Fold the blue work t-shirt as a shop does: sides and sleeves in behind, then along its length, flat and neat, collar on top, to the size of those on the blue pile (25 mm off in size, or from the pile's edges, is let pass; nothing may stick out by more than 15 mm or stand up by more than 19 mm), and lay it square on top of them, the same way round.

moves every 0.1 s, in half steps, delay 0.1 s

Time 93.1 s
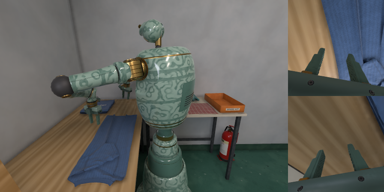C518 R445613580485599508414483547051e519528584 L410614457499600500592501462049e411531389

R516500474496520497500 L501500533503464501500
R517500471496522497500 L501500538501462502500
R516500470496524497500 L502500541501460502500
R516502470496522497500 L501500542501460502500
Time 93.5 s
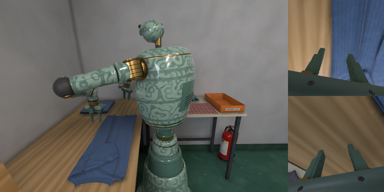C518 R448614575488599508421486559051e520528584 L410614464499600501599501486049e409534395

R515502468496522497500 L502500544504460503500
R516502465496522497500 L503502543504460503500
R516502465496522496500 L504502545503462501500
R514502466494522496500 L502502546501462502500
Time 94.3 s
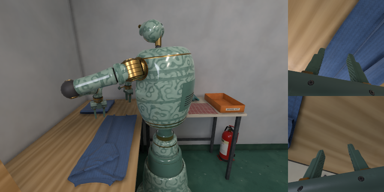C518 R454615561494600505444492582051e519529583 L411615483496600501591503542049e406540412

R514504462496522497500 L505504551504462503500
R514504462496522496500 L503504552501462502500
R512504461496522496500 L503504552501460502500
R512506461496522497500 L502504555504460503500
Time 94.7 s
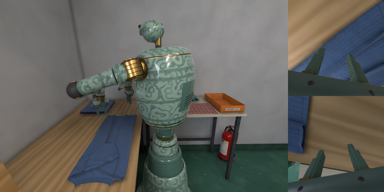C518 R457616554497600503458496591051e518531582 L412616494495600501575503566049e406544422

R514506460495522498500 L504506554504462503500
R514506460495522498500 L504506554501462502500
R512508461496522497500 L504508554501460502500
R511514459495522498500 L504514558500460504500
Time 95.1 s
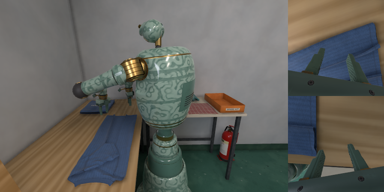C518 R460617545499600501474499596051e517533581 L413617505494600500553503585049e408548433

R510520457493522499500 L507520559500462504500
R511528454493522499500 L509528563498462505500e528508575
R511536454493522499500 L509534563498462505500e534506579
R508536458496518500500 L508534556498466505500e538510573
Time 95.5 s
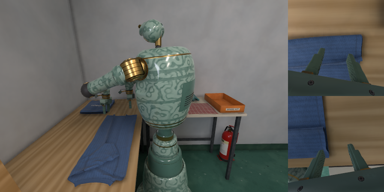C518 R462621536500600497490503599051e515539579 L414621518492600497527505596049e414551448

R507532465496516500500 L508532547500472504500e537510562
R505522475497512499500 L505524533500480504500e529506546
R503514483498508501500 L503512523499488503500e520500531
R502506490 L501506511501494502500e510500515
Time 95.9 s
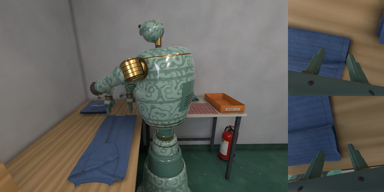C518 R463628529500600493502507600051e514545576 L416628528490599493506507600049e421552461

hold
L502498499
hold
R500502500500500500497 L500500500
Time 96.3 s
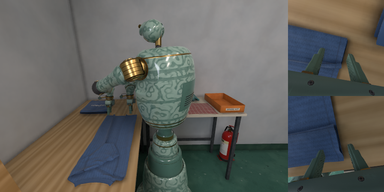C518 R463629528500600493503507600051e514546576 L416629529489599493503507600049e422552463

R502506499 L501506502
R504514498500500500496 L502514504500500500494
R504522498 L503520505
R505528497500500500495 L504526507500500500490
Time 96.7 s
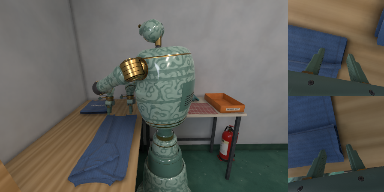C518 R464630528500600493503507600044e515547576 L416630530489599493503507600049e423553464

R505532497 L504530507
R506530499 L504530507500500500488
R505526497 L503524505
R504518498 L504516504
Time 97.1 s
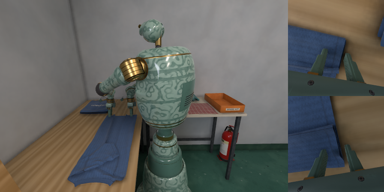C518 R465637527500600493503507600039e515551574 L416636531489599493503507600037e427556467

R502510499 L502508504
R502504499500500500497
hold
hold
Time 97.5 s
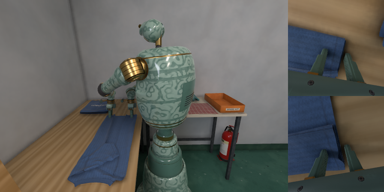C518 R465639527499600493503507600036e515552573 L417638532489599493503507600037e429557468

hold
hold
R501502502500500500496 L501504502500500500495
R502502504500500500491 L502504504500500500490
R501502506 L503504505
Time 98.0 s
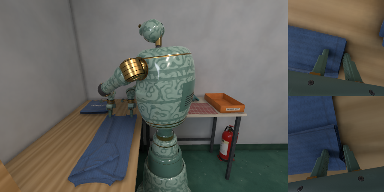C518 R465639527499600492503508600027e515552574 L417638532489599493503508600028e429557468

R501502506502500499494 L500506504502500499493
R501504506 L500504504
R501504506502500499494 L500506504502500499495
L500506504
